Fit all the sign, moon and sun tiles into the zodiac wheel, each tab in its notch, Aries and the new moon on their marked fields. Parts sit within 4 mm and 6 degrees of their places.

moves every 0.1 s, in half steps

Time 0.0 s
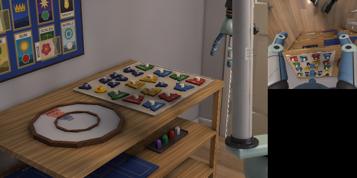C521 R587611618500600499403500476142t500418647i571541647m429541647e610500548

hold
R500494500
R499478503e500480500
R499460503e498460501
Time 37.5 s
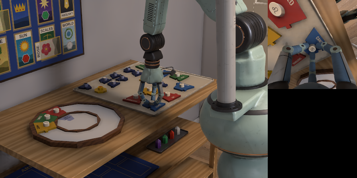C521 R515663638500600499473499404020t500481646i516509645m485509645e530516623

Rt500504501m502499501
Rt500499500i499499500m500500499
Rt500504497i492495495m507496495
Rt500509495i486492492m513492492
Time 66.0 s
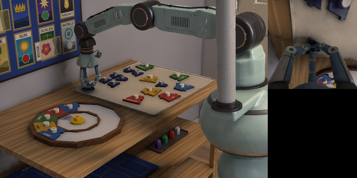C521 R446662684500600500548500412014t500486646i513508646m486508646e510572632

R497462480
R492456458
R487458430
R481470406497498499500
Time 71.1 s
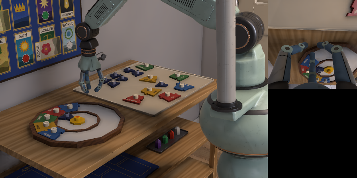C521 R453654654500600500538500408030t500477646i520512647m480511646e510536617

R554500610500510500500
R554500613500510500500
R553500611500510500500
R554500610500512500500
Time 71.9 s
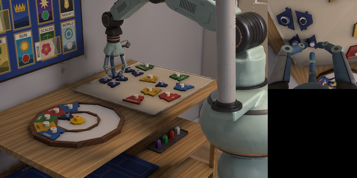C521 R476654702500600499523499403030t500477646i520512647m480511646e524550642

R548510595500510500500
R535516575
R521520546502504499500
R509518522
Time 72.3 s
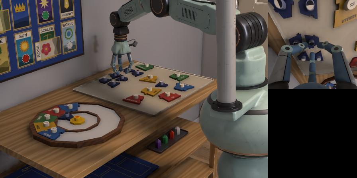C521 R482658716500600499518499402030t500477646i520512647m480511646e529564649

R504514510
R501510502
hold
hold
hold
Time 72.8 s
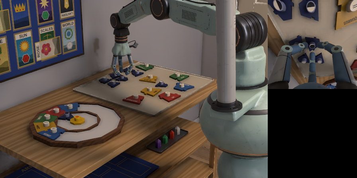C521 R483659717501600499518499402030t500477646i520512647m480511646e529567650

R500516500
R500530500498500501500
R500524500
hold
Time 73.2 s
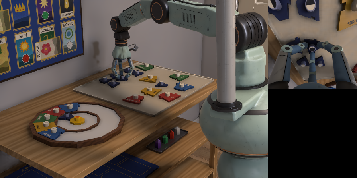C521 R483664717500600499518499402030t500477646i520512647m480511646e529571650

hold
Rt500505500i496497500m504498500
hold
R500502500t500505500i496497500m504498500
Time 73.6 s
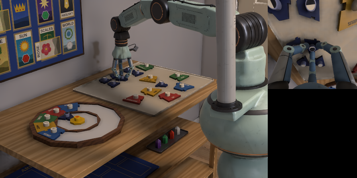C521 R483664717500600499518499402022t500482646i517510647m483510646e529571650

Rt500505500i495498500m504498500
Rt500504500i495498500m504498500
Rt500502499i497498499m503498499
Rt500506497i492495495m509495495
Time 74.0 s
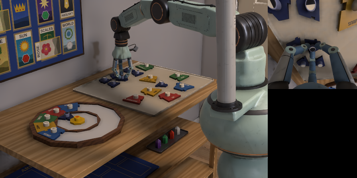C521 R483664717500600499518499402017t500484647i514508647m486509647e529571650

Rt500511494i486492491m514491491
R500498500t500512494i485492491m515491491
R500488500
R499478498
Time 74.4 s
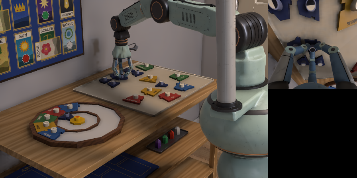C521 R482662717500600499518499402014t500485646i513507646m486508646e529570650

R494466487500498500500
R488456472500496500500
R475456445500490500500
R461462418500484500500
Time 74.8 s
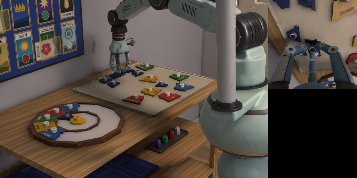C521 R478654708500600499524499403014t500485646i513507646m486508646e527557647

R452474400500482500500
R451490394500482500500
R448496391500480500500
R448498391500480500500
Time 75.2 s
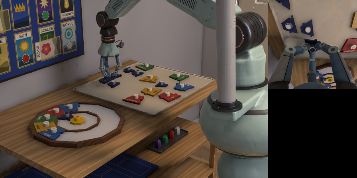C521 R468651684500600500538500407014t500485646i513507646m486508646e521541635

R449500392497480499500
R450500390497480499500
R448500391500480500500
R448500391500480500500
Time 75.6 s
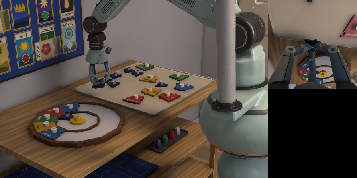C521 R457651660500600500551500414014t500485646i513507646m486508646e515535623

R449500392498480501500
R451500394498482501500
R448500391500480500500
R450500390500480500500
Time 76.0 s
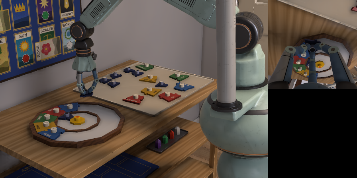C521 R446651636500600500564500423014t500485646i513507646m486508646e508533611

R450500390498480501500
R449500392497480499500
R448502391499480498500
R451504394500482500500
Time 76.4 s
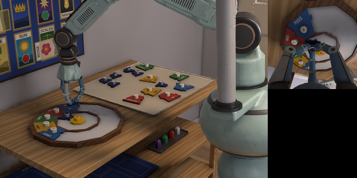C521 R435651612501600500575499433014t500485646i513507646m486508646e502535598

R458510410498484501500i487492492
R468518430498488501500
R480524456498492501500
R491524482
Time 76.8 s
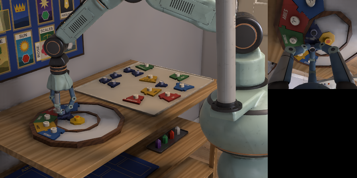C521 R429655599501600499580499440014t500485646i513507646m486508646e498539590

R497522495
R500516500
hold
hold
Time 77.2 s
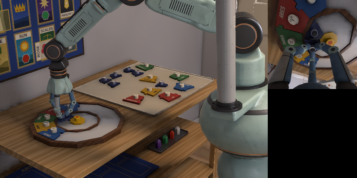C521 R429658599500600499580499439014t500485646i513507646m486508646e497542590

hold
R498504501501498502500
R498508501501496502500
R500512500
R500514500
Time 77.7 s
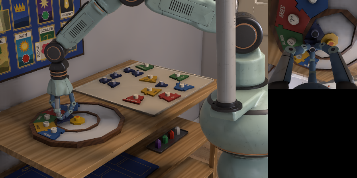C521 R429660599500600499581500441014t500485646i513507646m486508646e497543590

R500512500
R500510500
hold
hold
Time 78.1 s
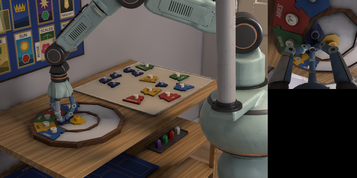C521 R429662599500600499581500441014t500485646i513507646m486508646e496544590

hold
Rt500506497i493496497m508495496
Rt500499500i499500500m501500500
Rt500498500i502501500m498501500
Rt500496500i503502500m497502500
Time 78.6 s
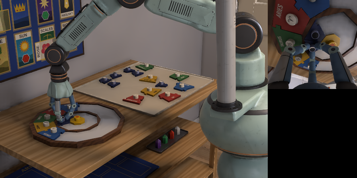C521 R429662599500600500581500441018t500483646i515508646m485508646e496544590

Rt500495500i505503500m495503500
Rt500495500
hold
hold
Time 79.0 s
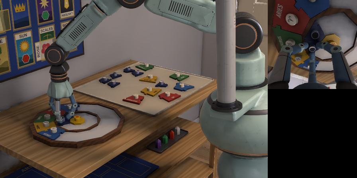C521 R429662599500600500581500441028t500478646i519511646m481511646e496544590

R500488500i501501500
R500468500
R505446511
R515432531
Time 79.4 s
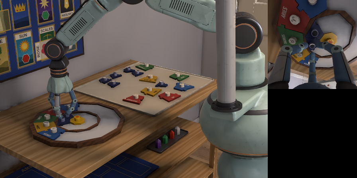C521 R429655600500600500581500441029t500477646i520511646m480511646e498539590

R529440562
R544466590
R543488591
R529498562
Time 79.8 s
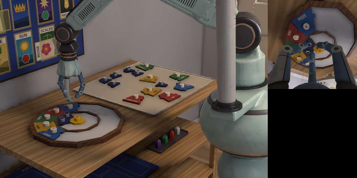C521 R437647617499600499581500441029t500477646i520511646m480511646e504531599

R515500531502500499500
hold
hold
hold
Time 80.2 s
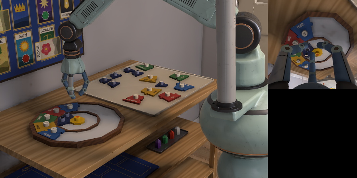C521 R439647620500600500581500441030t500477646i520511646m480511646e505531601

hold
R500500500 B500498500
B500494500
B500487500
B500480500
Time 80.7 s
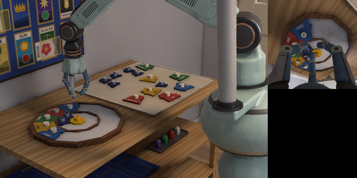C521 R440647622500600500581500441030t500477646i520511646m480511646e507531603

B500474500
B499470500
B499468500
B500467501
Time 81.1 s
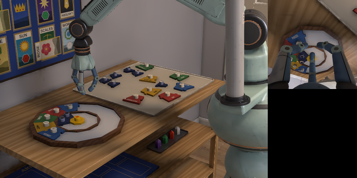C521 R449647632500600500581500441030t500477646i520511646m480511646e515531612

B500467501
B500468500
B500472500
B500477500
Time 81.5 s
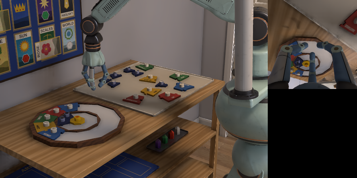C521 R458647643500600500581500441030t500477646i520511646m480511646e524531623

B500483500
B500490500
hold
hold
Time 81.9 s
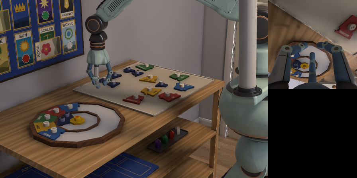C521 R461647647500600500581500441030t500477646i520511646m480511646e527531627

hold
hold
hold
R505500508500502500500
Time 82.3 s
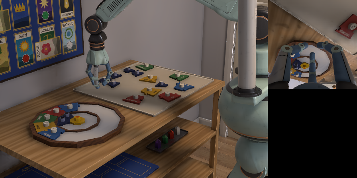C521 R460647646500600500581500441030t500477646i520511646m480511646e527531627

R510502520500504500500
R522504547500510500500
R535506575500516500500
R545508599500520500500
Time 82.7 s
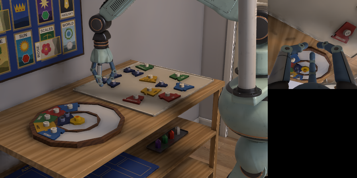C521 R465648656500600500576500435030t500477646i520511646m480511646e529530632

R550510610500522500500
R555510614500524500500
R555510614500524500500
R555510614500524500500
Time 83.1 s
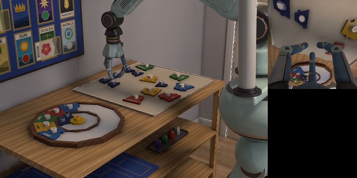C521 R476650681499600499564500423030t500477646i520511646m480511646e535533645

R556510616500524500500
R555510614502524499500
R555512614502524499500
R554512613500524500500
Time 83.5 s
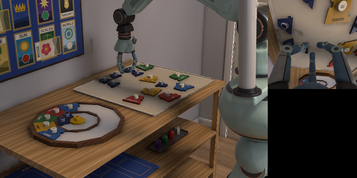C521 R488652706500600499548499413030t500477646i520511646m480511646e541539658

R554512613500524500500
R549514606502522499500
R543516591502518499500
R529518562502512499500
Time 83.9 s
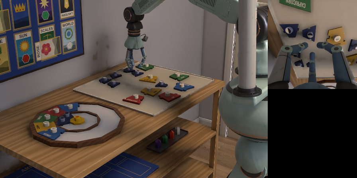C521 R499655729500600499534499406030t500477646i520511646m480511646e547551670

R515518535500508500500
R507512515
R500508504
hold
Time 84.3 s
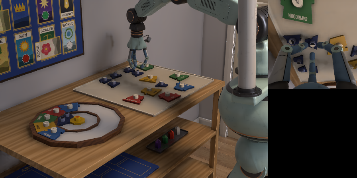C521 R501658734500600499530499405030t500477646i520511646m480511646e548557672

hold
hold
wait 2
R499500498
hold
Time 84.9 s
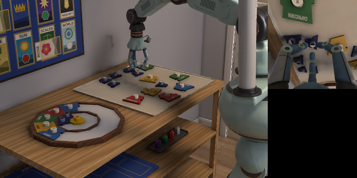C521 R501658733500600499530499405030t500477646i520511646m480511646e548557672

hold
hold
R500506500
R503514501
R503524501
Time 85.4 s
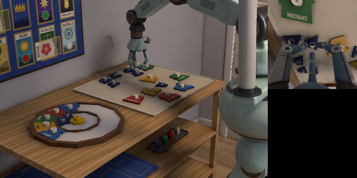C521 R501660733500600499530499405030t500477646i520511646m480511646e548557672

R500528500
R500520500
hold
R500500500
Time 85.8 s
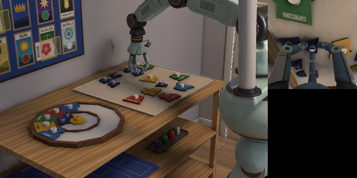C521 R501664733500600499530499405030t500477646i520511646m480511646e548560673

hold
Rt500505500i495497500m504498500
Rt500509500i492495500
Rt500504500i496498500m504498500
Rt500504500i496498500m504497500
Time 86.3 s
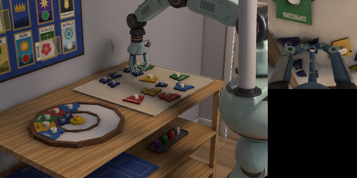C521 R501664733500600499530499405019t500484646i515508647m483510647e548560673

Rm504497500
Rt500501500i497499499m502499499
Rt500505497i491495495m508496495
Rt500510494i485492491m514492491
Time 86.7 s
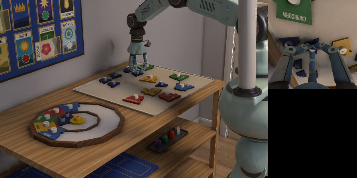C521 R501664733500600499530499405016t500485646i514508646m485508646e548560673

R500498500t500512494i484491491m516491491
R500490500t500511495
R499478498t500507497i490495495m510495495
R494466487502504499500
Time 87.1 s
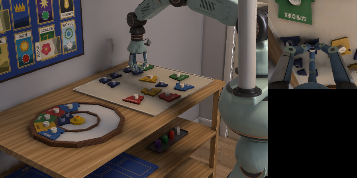C521 R501661733500600499530499405014t500485646i513507646m485508646e548558672

R485456469502510499500
R472454440500518500500
R459462412500526500500
R449478395500530500500
